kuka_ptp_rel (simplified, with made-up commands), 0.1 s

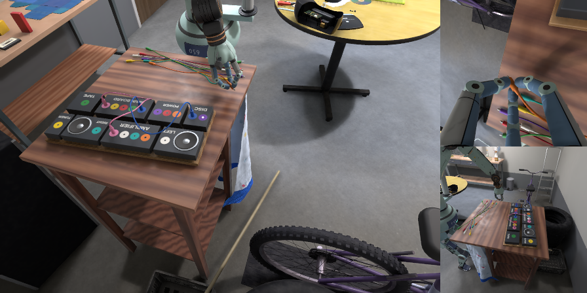R joints -24 23 106 15 34 118, 436 263 919, 8 27 -96, -28 -92 -28, 9, tips 0 -15 145, 10 5 145, -11 5 146. Torso joints 245. Base. Camera 1146 456 1478, -60 -21 -77, -27 96 -5

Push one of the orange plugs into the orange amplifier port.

GRIP(0.0)
SET_middle({middle_x 0.9, middle_y -0.1, middle_z -1.0})
